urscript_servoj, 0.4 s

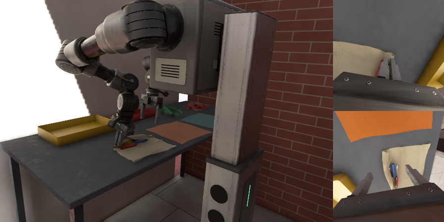R joints 86 20 -113 119 -62 -15 94, 398 -109 112, 0 14 -99, -100 0 0, 91. L joints 77 5 -123 115 -71 -43 112, 395 93 39, 32 0 -95, 95 0 32, 7. Torso joints 805. Base. Camera -392 718 448, 62 -75 -25, -76 -64 4
servoj([1.5043, 0.3533, -1.9696, 2.0703, -1.0815, -0.2661, 1.6474]) # right
rq_move(44) # right
servoj([1.3465, 0.0881, -2.1439, 2.0101, -1.2439, -0.7553, 1.9568]) # left
rq_move(240) # left
set_torso([0.805])
set_base([0.000, 0.000, 0.0000])

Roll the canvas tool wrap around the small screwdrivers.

servoj([1.5052, 0.3528, -1.9691, 2.0710, -1.0822, -0.2656, 1.6488]) # right
servoj([1.3287, 0.0562, -2.1846, 2.0096, -1.2505, -0.7911, 2.0071]) # left
rq_move(243) # left
set_base([0.000, 0.000, -0.0004])
